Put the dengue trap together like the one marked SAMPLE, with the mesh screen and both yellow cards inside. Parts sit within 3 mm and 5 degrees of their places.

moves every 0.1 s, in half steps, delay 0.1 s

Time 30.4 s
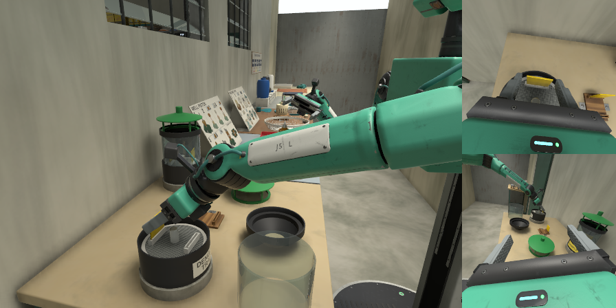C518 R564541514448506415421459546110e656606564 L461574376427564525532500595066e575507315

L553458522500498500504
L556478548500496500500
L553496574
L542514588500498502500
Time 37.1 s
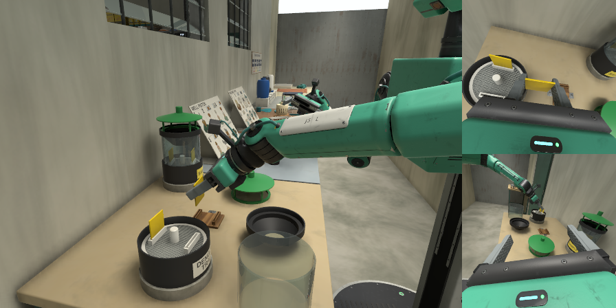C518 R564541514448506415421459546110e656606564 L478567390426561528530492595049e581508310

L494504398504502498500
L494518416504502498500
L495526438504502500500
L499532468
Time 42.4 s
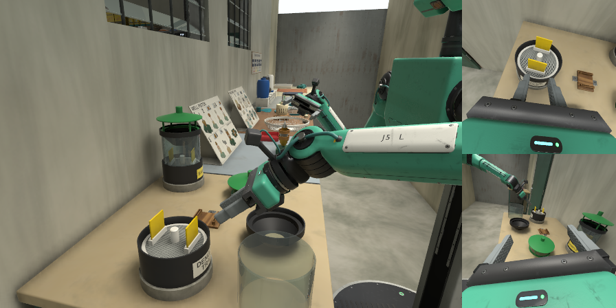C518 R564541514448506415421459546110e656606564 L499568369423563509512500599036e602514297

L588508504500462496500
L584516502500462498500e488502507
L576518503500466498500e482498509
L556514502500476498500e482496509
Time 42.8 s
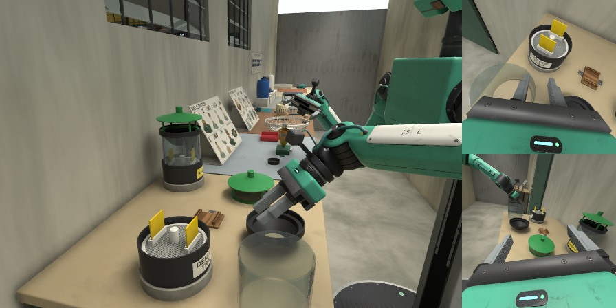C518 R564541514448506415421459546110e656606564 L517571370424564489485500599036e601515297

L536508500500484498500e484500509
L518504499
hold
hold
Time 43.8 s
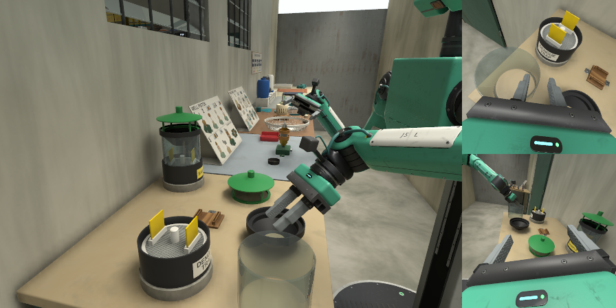C518 R564541514448506415421459546110e656606564 L519576369426565484479500598036e598516298

L476534495
L480528495
L484522497
L488516497
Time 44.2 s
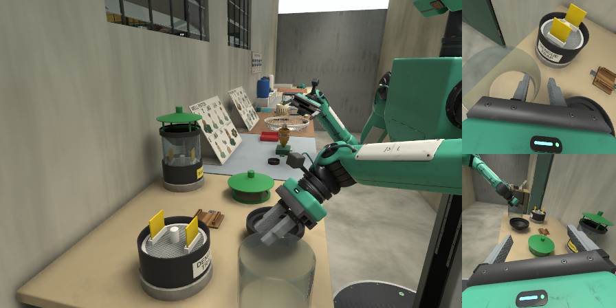C518 R564541514448506415421459546110e656606564 L513583368426565484478500598036e595517300

L496508498
hold
hold
L502498500500500502464
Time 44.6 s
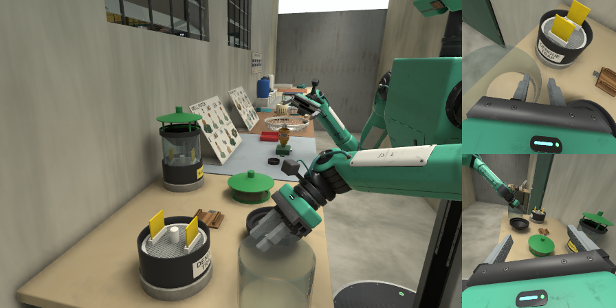C518 R564541514448506415421459546110e656606564 L512585368426565484478500598036e594517300

hold
hold
hold
hold
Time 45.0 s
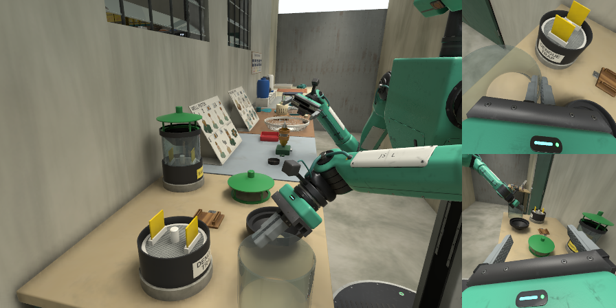C518 R564541514448506415421459546110e656606564 L512585368425565484478500598007e594518300

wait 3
L502486502
L502472502
L502454500
L502442500e508476498
L502448502498500500500e502480502
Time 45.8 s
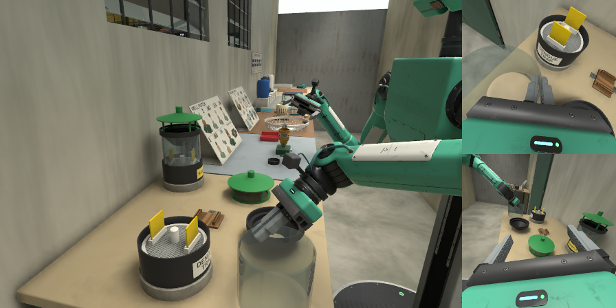C518 R564541514448506415421459546110e656606564 L512579368425565484478499598007e597515299

L502466502
L502482500
hold
hold
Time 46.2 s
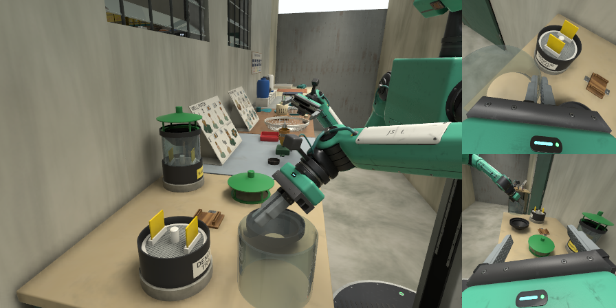C518 R563541514448506415421459546110e656606564 L512573368426565484478500598007e597514299

L502498502
L500496502
L496484504
L490468508498502500500
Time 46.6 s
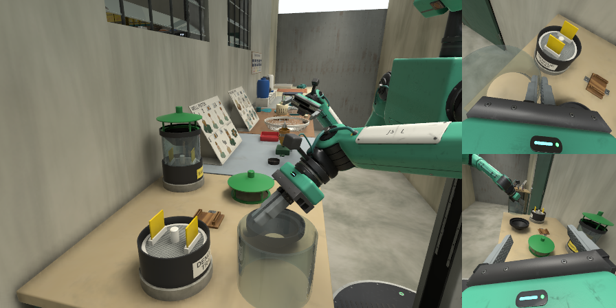C518 R564541514448506415421459546110e656606564 L512572368426565484478500598007e597514299

L479444515498506500500
L469422519500508500500
L461406524500510500500
L455404528498512500500
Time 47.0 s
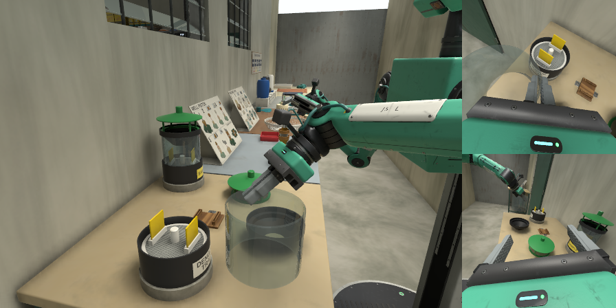C518 R564541514448506415421459546110e656606564 L505557372425565488484500599007e595509301

L441410533498514500500e467460525
L430424537500514502500e459456534
L418446540500512502500
L408472542498512502500
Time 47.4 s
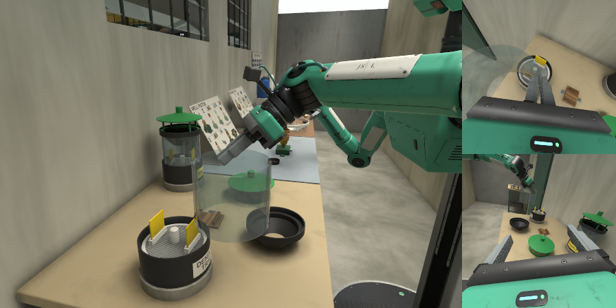C518 R564541514448506415421459546110e656606564 L490541379424565496494500600007e586500307

L404496544498512500500
L408514542498510500500
L422532537500510502500e444502552
L443544530500508502500
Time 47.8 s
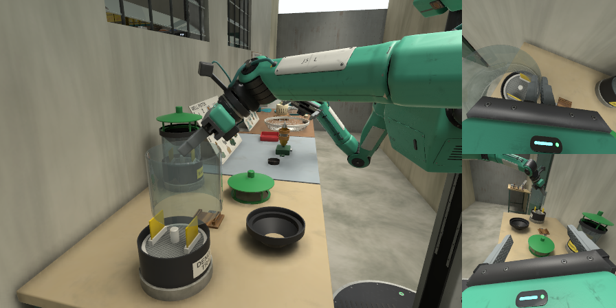C518 R563541514448506415421459546110e656606564 L469544388424565502502500600007e573499319

L473550515
L494552504
L504546500
L506534500
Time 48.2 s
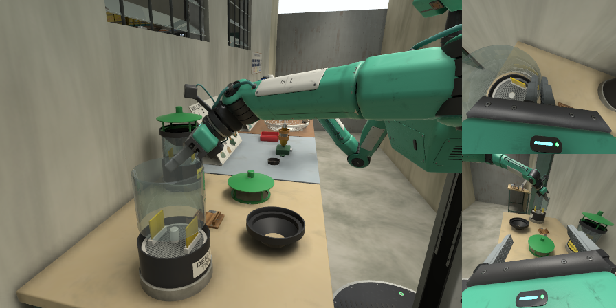C518 R564541514448506415421459546110e656606564 L465554390424565503504500600007e569503322

L504518500
hold
hold
hold
hold
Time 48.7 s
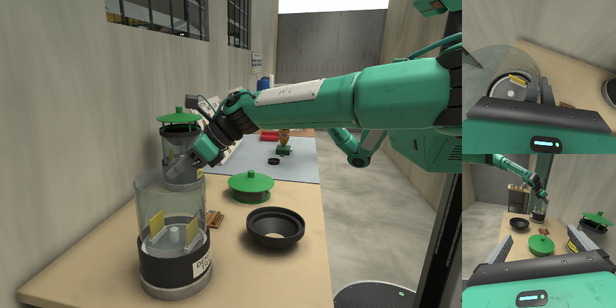C518 R564541514448506415421459546110e656606564 L465557390424565503504500600007e569504322

hold
L504498498
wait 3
L502498500
L502504500
L502508500
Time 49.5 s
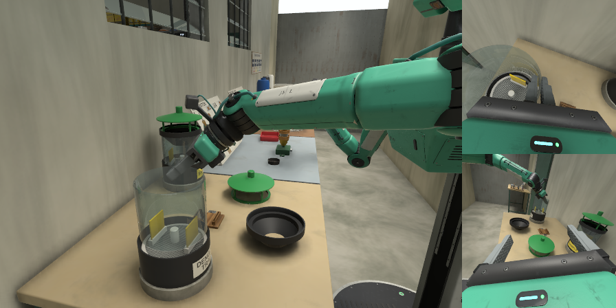C518 R564541514448506415421459546110e656606564 L465557390424565503504500600007e569505321

L502508500
L502508500500502498500
L504508500
L504508500
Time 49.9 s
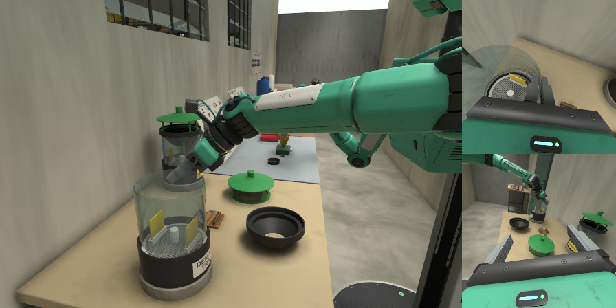C518 R564541514448506415421459546110e656606564 L465560390425565504504500600007e569506321

L502508500
L502508500
L502508500
L504508500
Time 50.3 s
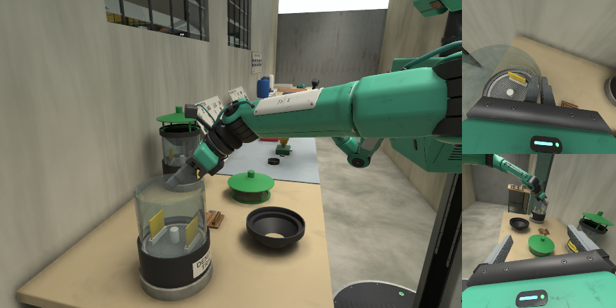C518 R564541514448506415421459546110e656606564 L465562390425566504505500600007e569507322

L504504500
L502500500
hold
hold
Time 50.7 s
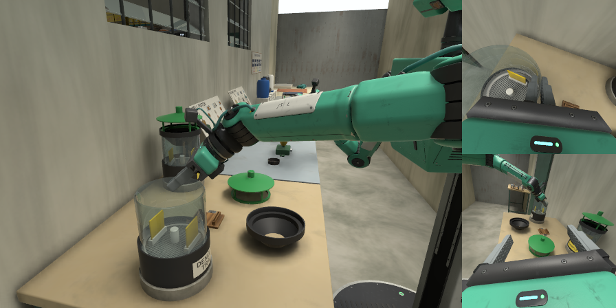C518 R564541514448506415421459546110e656606564 L465564390425566504505500600007e569507322

L502498500500500502523
hold
L504496500
hold
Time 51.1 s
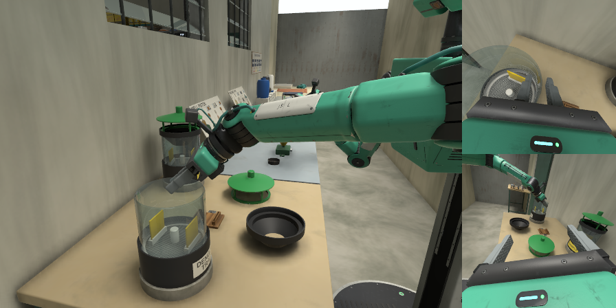C518 R564541514448506415421459546110e656606564 L465564390424565504505499600030e569507321

hold
hold
L510488500
L520476499
L534460499
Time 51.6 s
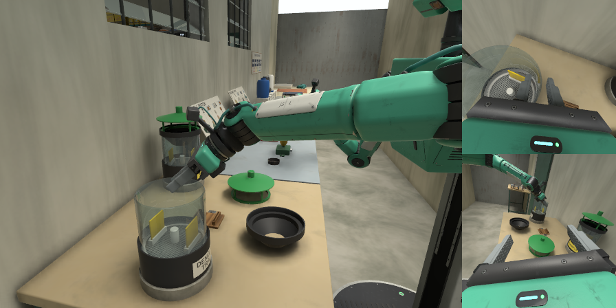C518 R563541514448506415421459546110e656606564 L467561390424565504505499600030e570507320

L544450500500500500497
L559448512500498500500e519472487
L571458525e514474493
L582488539498496500500
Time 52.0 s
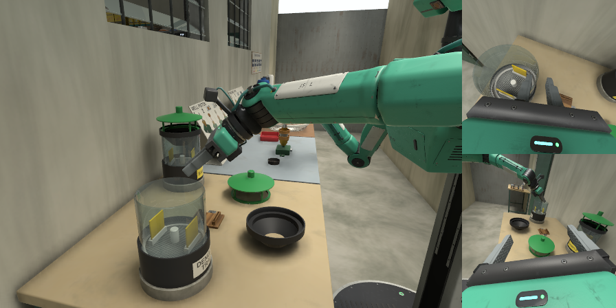C518 R564541514448506415421459546110e656606564 L479552393424565503504500600027e575502317

L588518544
L590540544500496500500
L586546542500494500500
L586554542
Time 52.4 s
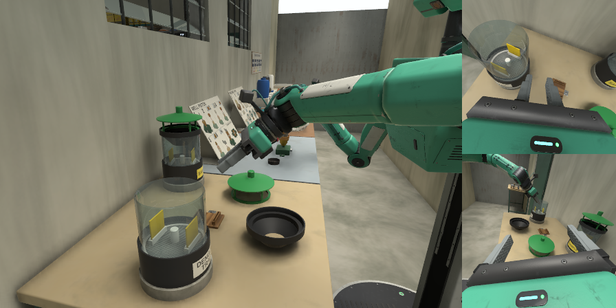C518 R564541514448506415421459546110e656606564 L498559402424565500500500600027e573504318

L582556543500496500500
L582558541500496500500e465520534
L584558540500496500500
L582558541500496500500
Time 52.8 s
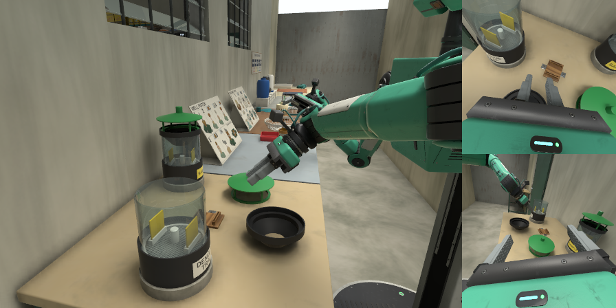C518 R564541514448506415421459546110e656606564 L515571411423564498497500600027e566509324

L580558541500496500500
L574556539500496500500
L566552535500496500500
L547540526
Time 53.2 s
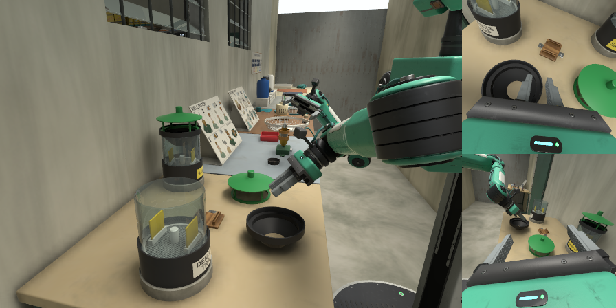C518 R564541514448506415421459546110e656606564 L530583420423564496494500600027e557518336

L529526517
L512510507
hold
hold
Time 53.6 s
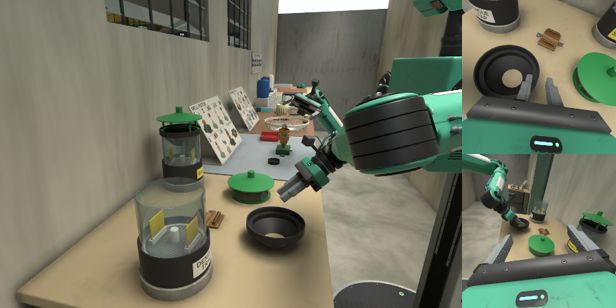C518 R564541514448506415421459546110e656606564 L534587422423564495494500600027e555521340

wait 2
L496504500e498496504
L490512498
L480522499
L472526497500498500500
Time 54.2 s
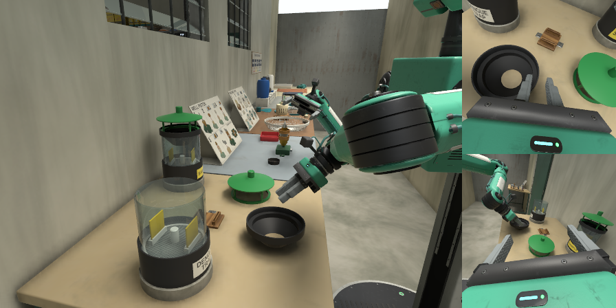C518 R564541514448506415421459546110e656606564 L532589422424564495494500600027e555522340

L472524497
L478522499
L484516499
L488510499
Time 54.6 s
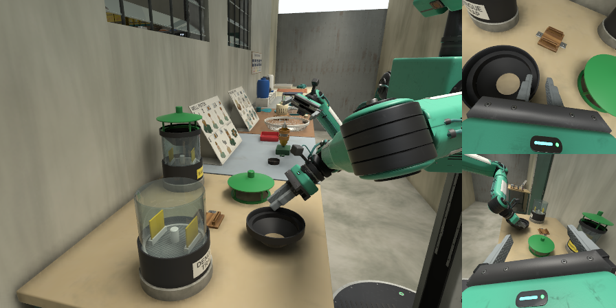C518 R564541514448506415421459546110e656606564 L526595422424564495493500600027e554524340

L494506498
hold
hold
L502498500500500500473
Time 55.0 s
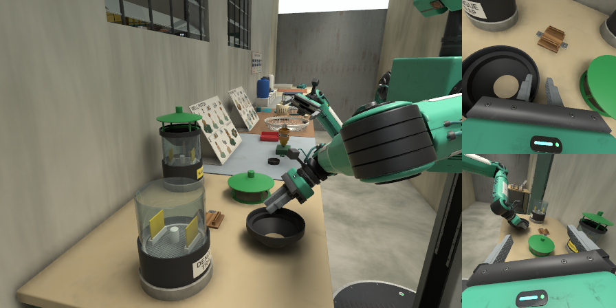C518 R564541514448506415421459546110e656606564 L525596422424564495493500600027e555524340

hold
hold
L502498498
hold
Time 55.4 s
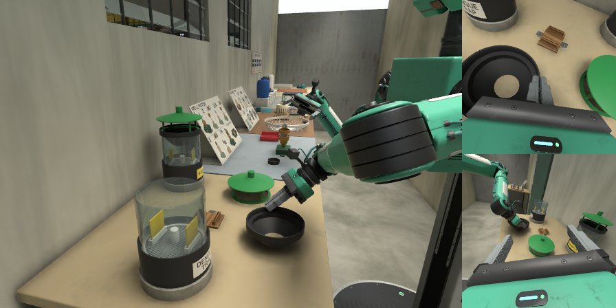C518 R564541514448506415421459546110e656606564 L525596422424564495493500600003e555524340

hold
hold
L502488500
L502474500
L502454500
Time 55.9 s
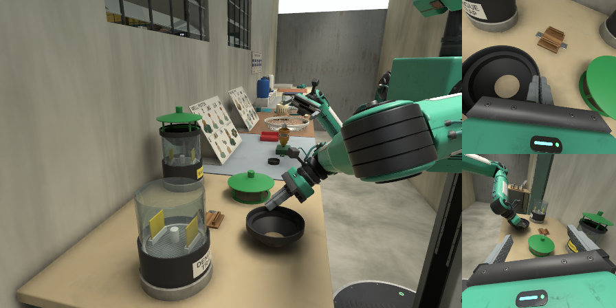C518 R564541514448506415421459546110e656606564 L525593422424564495493500600003e555523340

L502442500
L502450500
L502466498
L502484498
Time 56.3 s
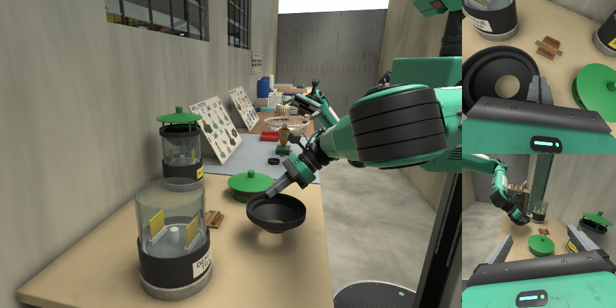C518 R564541514448506415421459546110e656606564 L525584422424565495493500600003e556518338

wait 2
L502498500
hold
L500492498
L496480496e502480498
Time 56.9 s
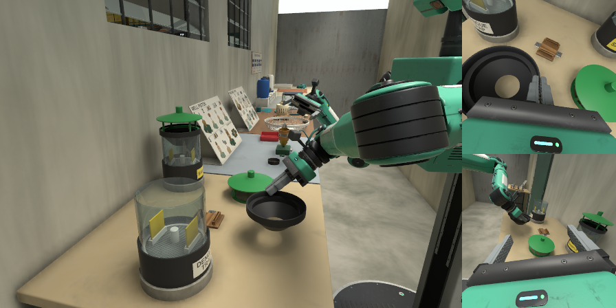C518 R564541514448506415421459546110e656606564 L525583422424564495493500600003e556517338

Re498500502 L490462492
L481440487498500500500
L469422481
L457412476
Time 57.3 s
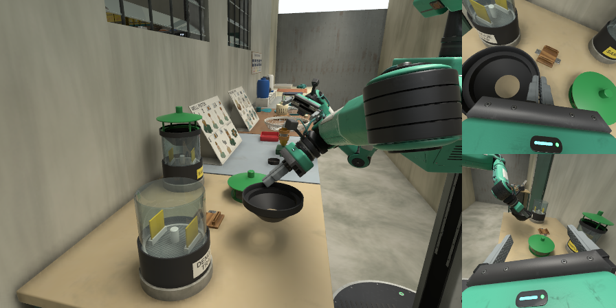C518 R564541514448506415421459546110e656606564 L520571419424565494493501600003e559509334

L451414472
L447418468
L443418466e531460473
L443420466
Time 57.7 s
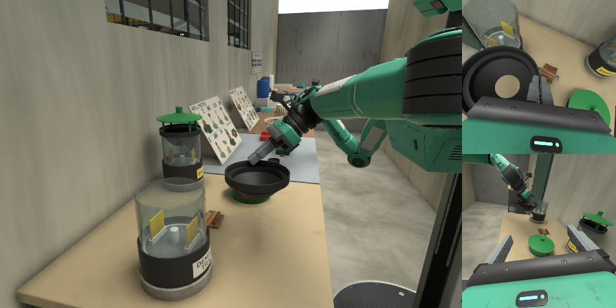C518 R564541514448506415421459546110e656606564 L508553413424565494493501600003e566501326

L441424467498500502500
L434430463
L428440461
L420452459
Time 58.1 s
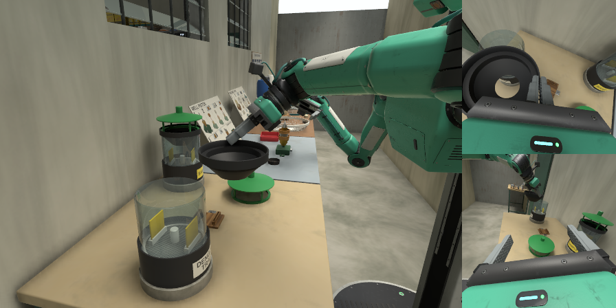C518 R564541514448506415421459546110e657606564 L494539405424564494493501600003e571496322

L414474458498500500500
L414498458
L416516460e488512509
L418526461e485510515
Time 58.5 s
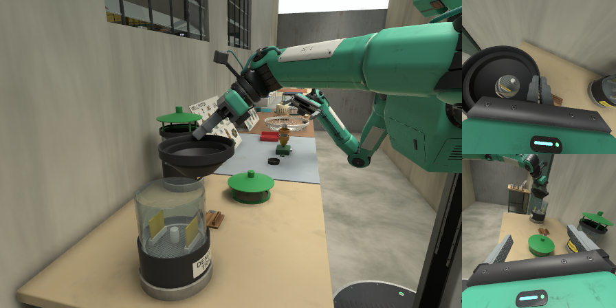C518 R564541514448506415421459546110e657606564 L475537395424565494493502600003e570498323

L439536471e485518513
L469546485e488524507
L494544496
L502536500
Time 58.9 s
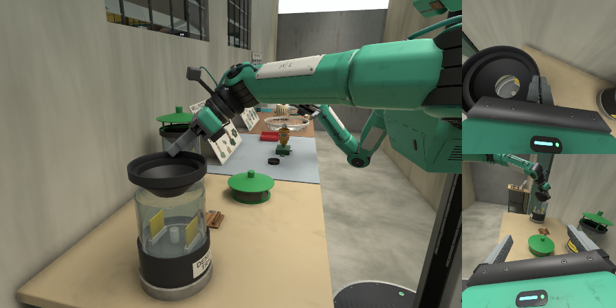C518 R563541514448506415421459546110e656606564 L466546391424564494493502600003e568502324

L504522500
hold
L502500500498502500500
L502498500
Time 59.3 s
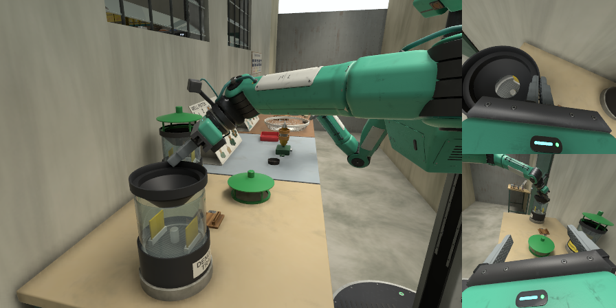C518 R564541514448506415421459546110e656606564 L466550391424564494494502600003e567503324

L502498500500500500500
L504500502
L502504502
L502508502
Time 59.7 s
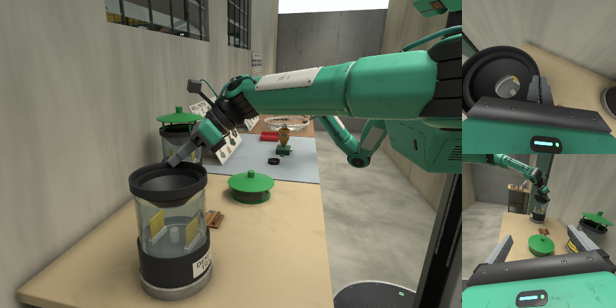C518 R564541514448506415421459546110e656606564 L466550391424564494494502600003e567503324

L502508500
L504508500
L504510500
L502510500
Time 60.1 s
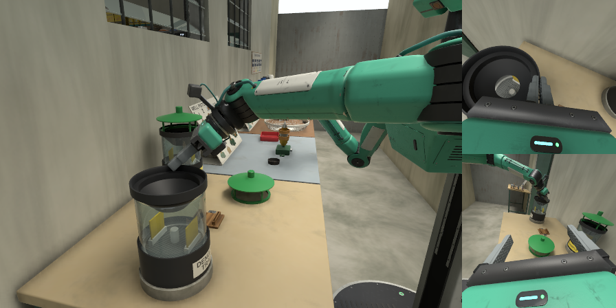C518 R564541514448506415421459546110e656606564 L466553392424564494494502600003e567504324

L502508500
L502506500
hold
hold
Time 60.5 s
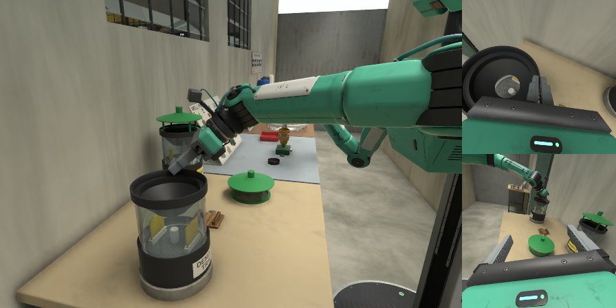C518 R564541514448506415421459546110e656606564 L466554392424564494494502600003e567505324

L502498500500500500519
hold
hold
hold
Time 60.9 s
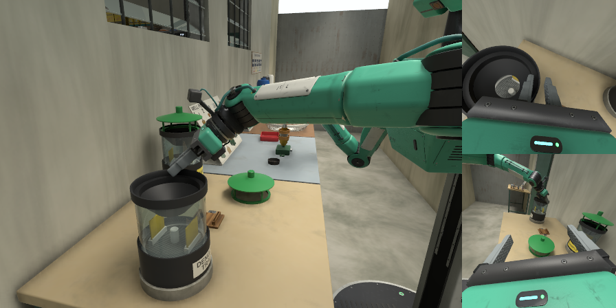C518 R564541514448506415421459546110e656606564 L466555392424564494494502600022e567505324

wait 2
L512488501
L524478503
L540464504
L553458512500500500530
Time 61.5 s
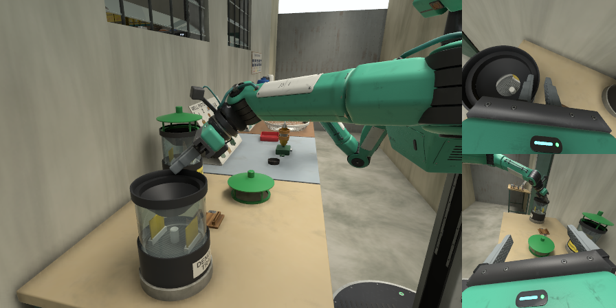C518 R564541514448506415421459546110e656606564 L469552392424564494494502600022e569504322

L562462535500504500500
L565478563500508500500e493480514
L562500581500510500500e481486525
L560522588500510502500e471496535
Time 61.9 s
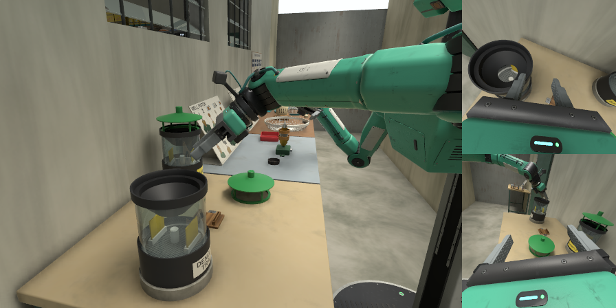C518 R564541514448506415421459546110e656606564 L482545402423564497498502600052e568500324

L560538586502510502500
L560542586502510500500
L558542584500510500500
L558544584500512502500
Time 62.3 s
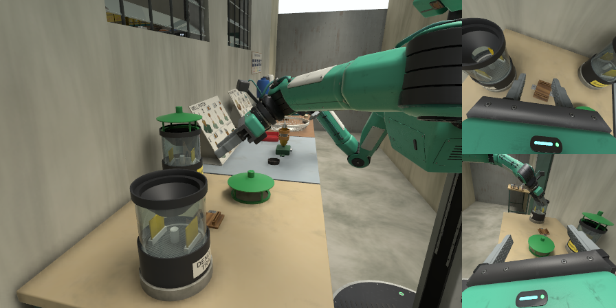C518 R564541514448506415421459546110e656606564 L494554420423563503505502600052e561502333

L558546584502512502500
L558546582502510500500
L556544582500510500500e461520572
L556546582500510502500e463520574
